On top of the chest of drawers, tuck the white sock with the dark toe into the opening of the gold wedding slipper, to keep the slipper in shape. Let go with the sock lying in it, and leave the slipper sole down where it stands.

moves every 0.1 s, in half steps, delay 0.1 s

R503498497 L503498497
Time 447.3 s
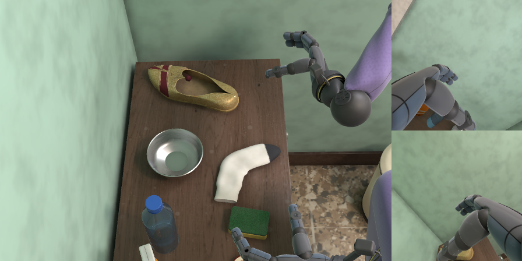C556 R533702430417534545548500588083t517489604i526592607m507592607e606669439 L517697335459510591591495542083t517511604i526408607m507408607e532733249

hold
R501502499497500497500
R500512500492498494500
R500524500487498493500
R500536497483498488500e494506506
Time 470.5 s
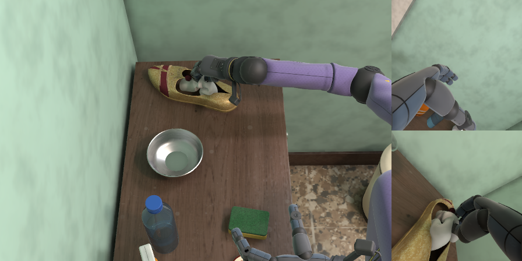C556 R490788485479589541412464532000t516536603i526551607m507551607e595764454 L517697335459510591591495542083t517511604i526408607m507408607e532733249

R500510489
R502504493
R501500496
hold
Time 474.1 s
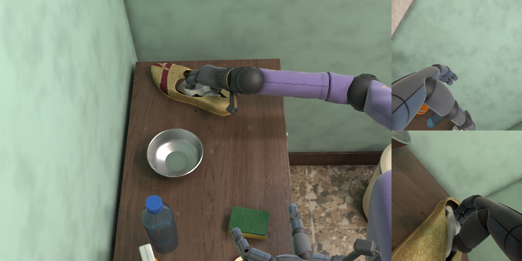C556 R488795484480589541412465532043t518509605i526567607m507567607e594767452 L517697335459510590591495542083t517511604i526408607m507408607e532733249

R511464492t499501501i500501500m500501500
R514452489t498503500i500503500m500503500
R517444486t498501500i500505500m500505500
R524438479500498503500e522468520
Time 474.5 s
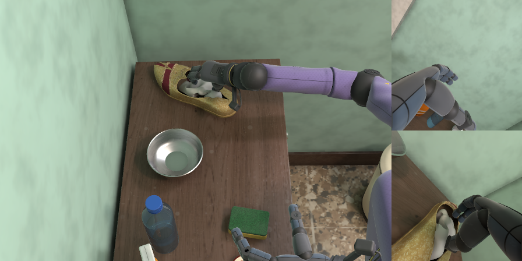C556 R490788482479589541412465532044t518509606i526568607m507568607e596765454 L517697335459510591591495542083t517511604i526408607m507408607e532733249

R536434474500496506500t500497500i500504500m500504500
R547434468498494510500
R554438467500492511500t500497500i500503500m500503500
R556442465500492511500
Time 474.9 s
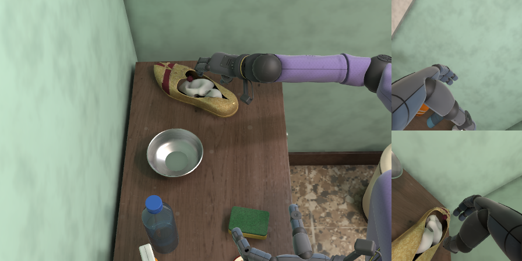C556 R497775478474588540413461530050t517507605i526573607m507573607e604757459 L517697335459510591591495542083t517511604i526408607m507408607e532733249

R553448468497492511500t500498500i500502500m500502500
R543460478497494508500
R530474485500496506500
R517484492
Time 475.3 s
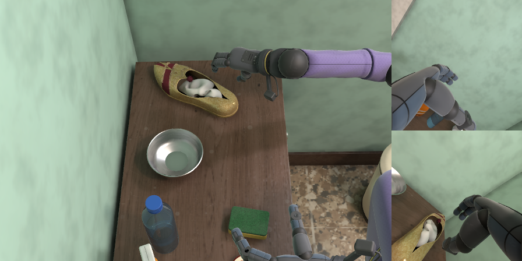C556 R508765471465586537415454526054t517505605i526575606m507575606e615756460 L517697334459510591591495542083t517511604i526408607m507408607e532733249

hold
hold
hold
hold
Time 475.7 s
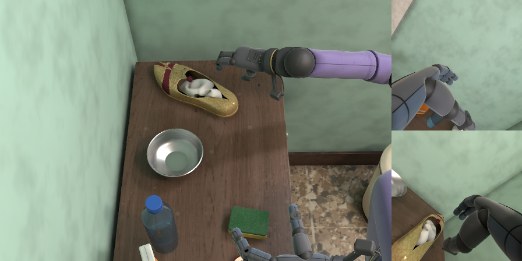C556 R510763471464586537415453525055t517505605i526575606m507575606e617758459 L517697335459510591591495542083t517511604i526408607m507408607e532733249

hold
hold
hold
hold
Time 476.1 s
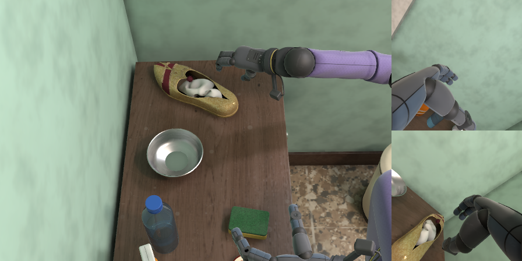C556 R510763471464586537415453525055t517505605i526575606m507575606e617758459 L517697335459510591591495542083t517511604i526408607m507408607e532733249

hold
hold
hold
hold
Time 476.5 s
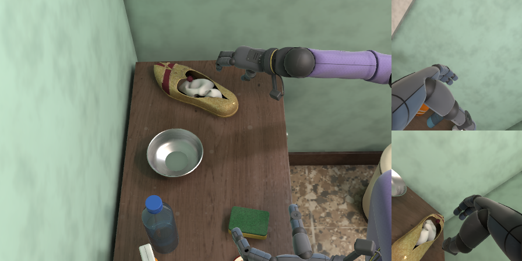C556 R510763471464586537415453525055t517505605i526575606m507575606e617758459 L517697335459510591591495542083t517511604i526408607m507408607e532733249

done
